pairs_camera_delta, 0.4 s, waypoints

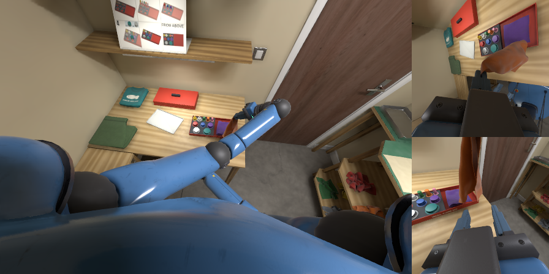R 112 72 826, 57 -43 70, 82 30 -48, 50. L 167 -111 730, -58 1 82, 58 70 40, 2. Base. Camera 936, 0 -51 -86

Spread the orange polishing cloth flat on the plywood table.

R: position x=+0 y=+0 z=+0 | L: position x=+0 y=+0 z=+0 rotation rx=+0.0 ry=+0.0 rz=+0.0 grip=-2 | base forward=+0 left=+0 turn_left=+0.0
